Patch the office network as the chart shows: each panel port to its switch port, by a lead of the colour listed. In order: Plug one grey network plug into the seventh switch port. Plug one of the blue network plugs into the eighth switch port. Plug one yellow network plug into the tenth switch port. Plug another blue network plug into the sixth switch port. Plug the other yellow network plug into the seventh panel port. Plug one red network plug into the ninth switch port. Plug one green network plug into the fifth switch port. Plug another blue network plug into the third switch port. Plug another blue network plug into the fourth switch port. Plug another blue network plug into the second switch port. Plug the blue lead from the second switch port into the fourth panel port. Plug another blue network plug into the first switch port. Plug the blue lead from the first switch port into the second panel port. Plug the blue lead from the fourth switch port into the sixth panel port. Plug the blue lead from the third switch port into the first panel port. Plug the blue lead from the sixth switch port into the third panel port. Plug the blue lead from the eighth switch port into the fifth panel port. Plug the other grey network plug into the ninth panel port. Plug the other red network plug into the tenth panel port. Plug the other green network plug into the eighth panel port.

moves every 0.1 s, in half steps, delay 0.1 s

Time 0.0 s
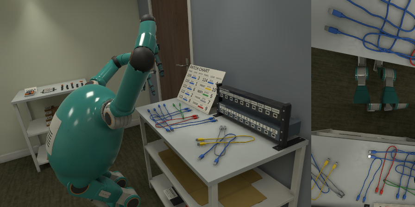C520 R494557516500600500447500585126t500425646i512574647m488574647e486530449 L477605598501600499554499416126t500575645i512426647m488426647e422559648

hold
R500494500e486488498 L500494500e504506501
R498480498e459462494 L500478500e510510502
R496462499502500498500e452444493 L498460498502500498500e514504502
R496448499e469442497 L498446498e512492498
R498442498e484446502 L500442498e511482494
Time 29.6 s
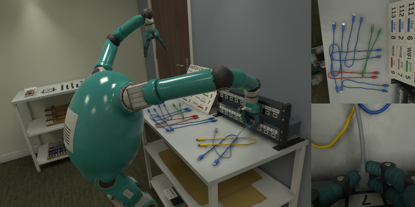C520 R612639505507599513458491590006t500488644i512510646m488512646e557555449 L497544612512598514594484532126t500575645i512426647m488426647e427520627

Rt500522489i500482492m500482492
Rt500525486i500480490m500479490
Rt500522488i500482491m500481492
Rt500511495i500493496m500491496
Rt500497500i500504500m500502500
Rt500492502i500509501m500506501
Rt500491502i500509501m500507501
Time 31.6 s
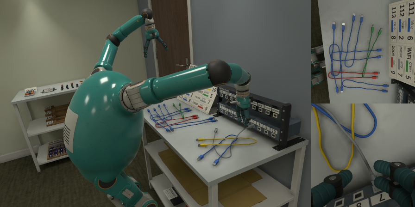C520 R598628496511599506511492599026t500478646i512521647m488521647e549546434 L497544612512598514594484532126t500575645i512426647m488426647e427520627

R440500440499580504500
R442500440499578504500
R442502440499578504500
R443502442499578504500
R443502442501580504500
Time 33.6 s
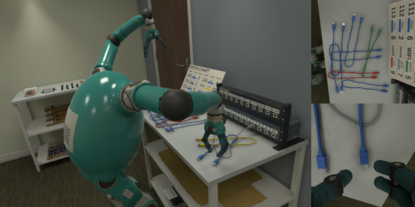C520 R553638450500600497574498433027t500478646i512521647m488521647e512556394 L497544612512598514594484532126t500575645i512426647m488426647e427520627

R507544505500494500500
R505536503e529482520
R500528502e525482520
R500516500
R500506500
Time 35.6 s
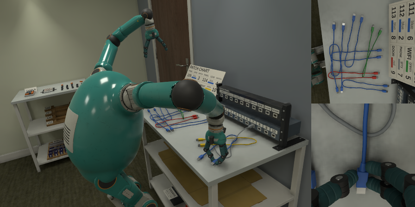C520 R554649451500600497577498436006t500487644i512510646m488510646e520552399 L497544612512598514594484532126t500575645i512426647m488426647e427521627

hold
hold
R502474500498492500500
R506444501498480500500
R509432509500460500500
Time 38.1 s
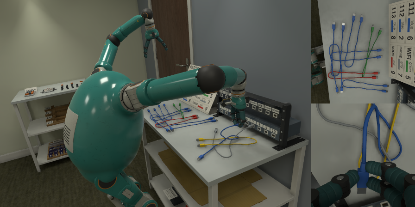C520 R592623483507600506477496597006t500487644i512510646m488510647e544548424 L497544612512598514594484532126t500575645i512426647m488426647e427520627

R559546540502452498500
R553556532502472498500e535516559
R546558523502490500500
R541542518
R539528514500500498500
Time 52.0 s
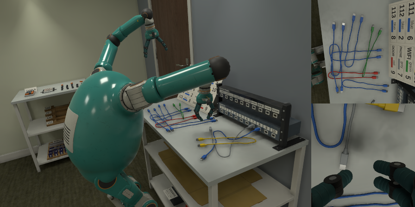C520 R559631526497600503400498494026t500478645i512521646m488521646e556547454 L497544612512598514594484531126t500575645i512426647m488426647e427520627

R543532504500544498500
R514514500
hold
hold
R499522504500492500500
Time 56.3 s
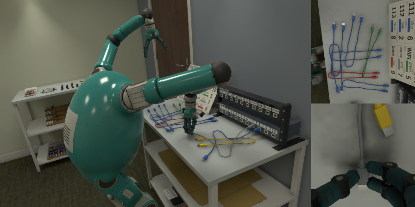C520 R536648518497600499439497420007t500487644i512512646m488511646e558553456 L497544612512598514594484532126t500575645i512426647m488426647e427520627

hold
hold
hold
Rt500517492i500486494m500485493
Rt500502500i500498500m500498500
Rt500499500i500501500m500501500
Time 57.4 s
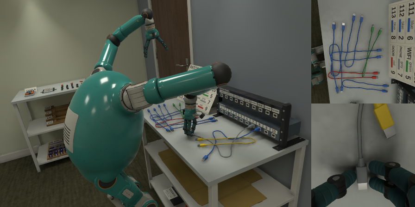C520 R536648518497600499439497421017t500482644i512516646m488516646e558554456 L497544612512598514594484532126t500575645i512426647m488426647e427520627

hold
hold
R500490500
R498470502
R494450503
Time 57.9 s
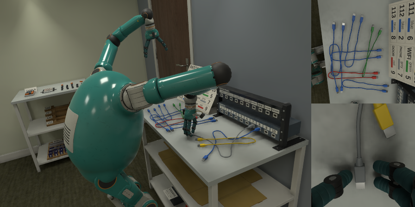C520 R536647518497600499439497421025t500478645i512520646m488521646e558553456 L497544612512598514594484532126t500575645i512426647m488426647e427520627

R494440503500498500500
R497448505
R496472503500500500500
hold
hold
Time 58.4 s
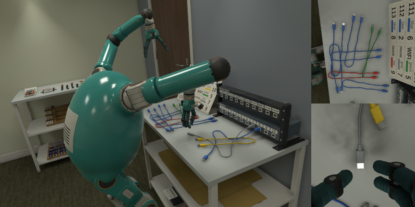C520 R534635519497600500439498420025t500478645i512520646m488521646e556547453 L497544612512598514594484532126t500575645i512426647m488426647e427520627

hold
hold
Re505520493 Le500500500
Re508538485
Re508550487
R502500502e508548485
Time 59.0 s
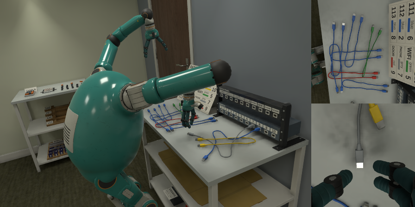C520 R534635519497600500439498421025t500478645i512520646m488521646e557554451 L497544612512598514594484531126t500575645i512426647m488426647e427520627

Re506548489
Re505548491
Re504550489
Re502550490
R500500500500498500500e501552494
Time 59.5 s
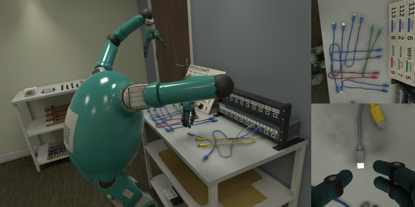C520 R535635519496600500439498421025t500478645i512520646m488521646e558567448 L497543612512598514594484531126t500575645i512426647m488426647e427520627

Re499554496
Re498556498
Re496558501
R500502500500500498500e494562503 L500502500
R500500500500508498500e494556501
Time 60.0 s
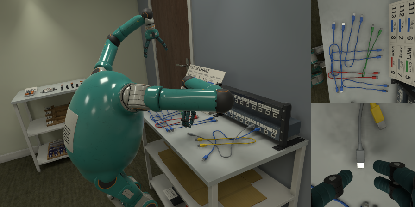C520 R534635519496600500440498420025t500478645i512520646m488521646e558583448 L497544612512598514594484532126t500575645i512426647m488426647e427520627

R503496491500536500500e493530491
R506492485500564500500
R507490481500578498500
R505492481500578500500
R505492481500578500500
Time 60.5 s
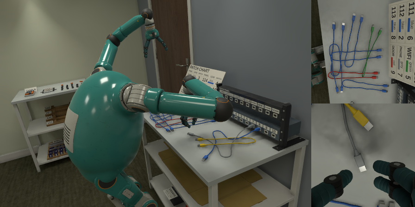C520 R536633516497600501410498457025t500478645i512520646m488521646e556585443 L497544612512598514594484532126t500575645i512426647m488426647e427520627

R505492481500578500500
R505494481500578500500
R505494481500578500500
R507494481498578500500
R505494481498580500500
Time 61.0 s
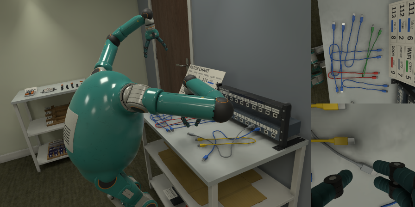C520 R537631510499600503404498529025t500478645i512520646m488521646e554582436 L497544612512598514594484532126t500575645i512426647m488426647e427520627

R505496481500580500500
R505496481500578500500
R507496481500578500500
R507496481500578500500
R507496481500580500500
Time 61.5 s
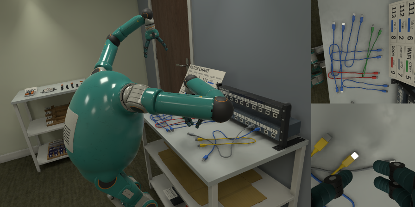C520 R539630505501600503449498586025t500478645i512520646m488521646e552579430 L497544612512598514594484532126t500575645i512426647m488426647e427520627

R507498481500580500500
R505498481500578500500
R505498479498578500500
R507498479498580500500
R507498481500580500500
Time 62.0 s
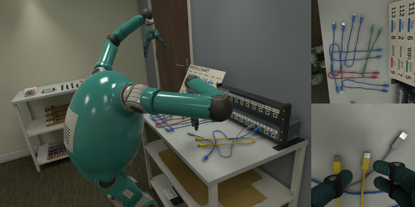C520 R541630500503600501520498598025t500478645i512520646m488521646e549575425 L497544612512598514594484532126t500575645i512426647m488426647e427520627

R507500481500578500500
R507500479500578500500
R507500481500578500500
R505500481500578500500
R507500481498578500500
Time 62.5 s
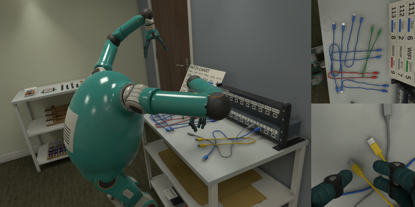C520 R543629494503600499581498559025t500478645i512520646m488521646e546571420 L497544612512598514594484532126t500575645i512426647m488426647e427520627

R507500479498578500500
R507500479500580500500
R507500481500580498500
R507500481500578498500
R507500481500578500500
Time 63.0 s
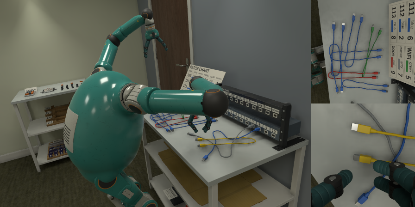C520 R544629489502600497599498488025t500478645i512520646m488521646e542565415 L497544612512598514594484532126t500575645i512426647m488426647e427520627

R507500479500578500500
R507500479498578500500
R507500481498578500500
R505500481500580500500
R507500479500580500500
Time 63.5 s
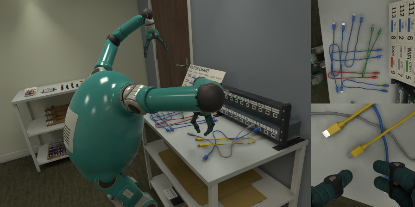C520 R546629483499600496571498430025t500478645i512520646m488521646e539560412 L497544612512598514594484532126t500575645i512426647m488426647e427520627

R507500479500578500500
R507500481500578500500
R505500481500572500500
R506500483500550500500
R504498487500524500500e484464504
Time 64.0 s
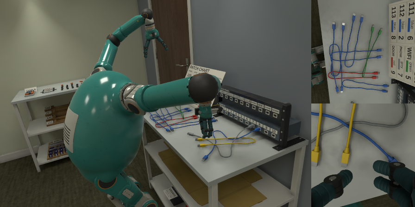C520 R548629477498600498502498400025t500478645i512520646m488521646e532548409 L497544612512598514594484532126t500575645i512426647m488426647e427520627

R501498496500510500500e491462518
R498502502498506500500e494452525
R497502505498506500500e495446531
R498500500500508500500e489442532
R502498498502508500500e485442533
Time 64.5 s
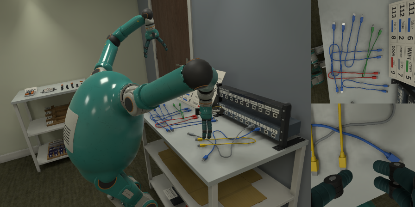C520 R548629477497600498492498400025t500478645i512520646m488521646e529535415 L497544612512598514594484532126t500575645i512426647m488426647e427520627

R500500498500508500500e488456530
R500502498500508500500e492468526
R500502498500510502500e493472521
R501500496500510500500e493474519
R501500496500508500500e493476519
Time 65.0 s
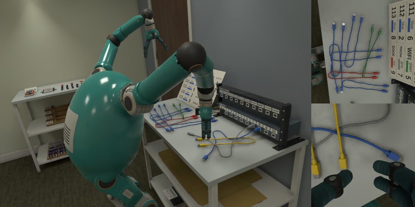C520 R548629476497600498484498401025t500478645i512520646m488521646e527526422 L497544612512598514594484531126t500575645i512426647m488426647e427520627

R500500498500508500500e493478521
R502500498500508500500e493478521
R502500498500508500500e493480519
R502498498500510500500e493482519
R500500498500510500500e493484517
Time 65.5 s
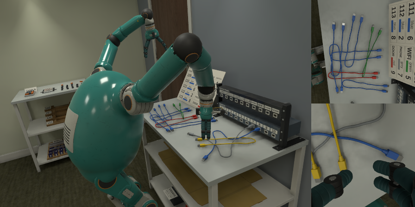C520 R549629476497600498476498403025t500478645i512520646m488521646e525520428 L497544612512598514594484532126t500575645i512426647m488426647e427520627

R502500498500508500500e494486517
Re496490511
R502500500500502500500
R500500500
hold
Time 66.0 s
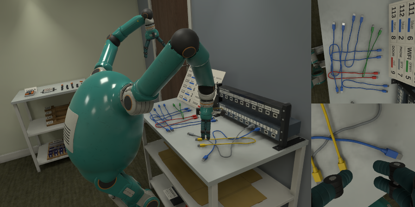C520 R549629475497600499471498404025t500478645i512520646m488521646e524518430 L497544612512598514594484532126t500575645i512426647m488426647e427521627

hold
B501505500
B502513500
B503520500
B504524500
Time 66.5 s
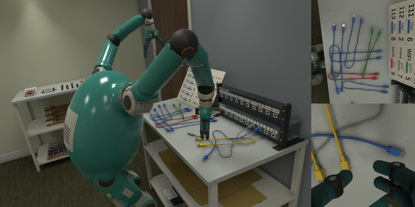C520 R547629479497600499471498404025t500478645i512520646m488521646e522518434 L495544616512598514594484531126t500575645i512426647m488426647e425521631

B504523500
B502517500
hold
hold
hold
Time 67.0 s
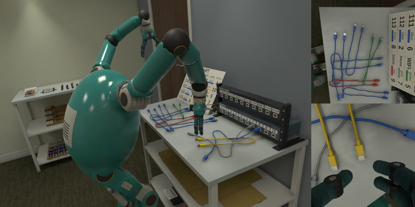C520 R543629486497600499471498404025t500478645i512520646m488521646e519518441 L491544623512598514594484532126t500575645i512426647m488426647e422521638

hold
hold
hold
hold
hold
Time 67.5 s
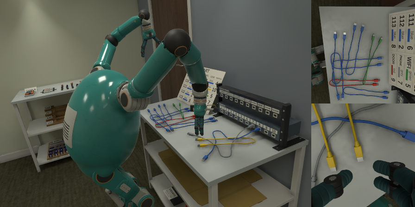C520 R544629486497600499471498404025t500478645i512520646m488521646e519518441 L491544623512598514594484532126t500575645i512426647m488426647e422521637

hold
hold
R505526503500492500500
R511550506500486500500
R513558506502486500500
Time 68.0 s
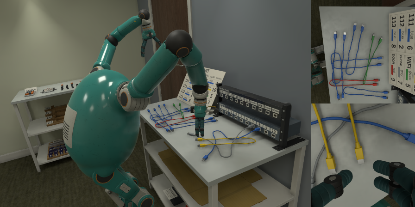C520 R545635487497600498477498403025t500478645i512520646m488521646e523521443 L491544623512598514594484532126t500575645i512426647m488426647e422521637

R511552506502486500500
R507546505502488500500
R505542503500492498500
R504538501500496498500
R502532502e517510532
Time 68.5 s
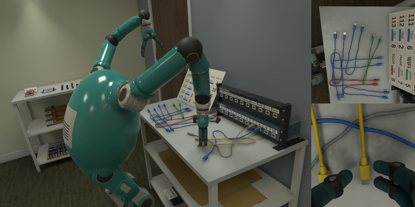C520 R547647488497600498485498401025t500478645i512520646m488521646e531527450 L491544623512598514594484532126t500575645i512426647m488426647e422521637

R500518500e507502521
Re501498510
R500504498t500503501i500496501m500495500
hold
Rt500503501m500495500
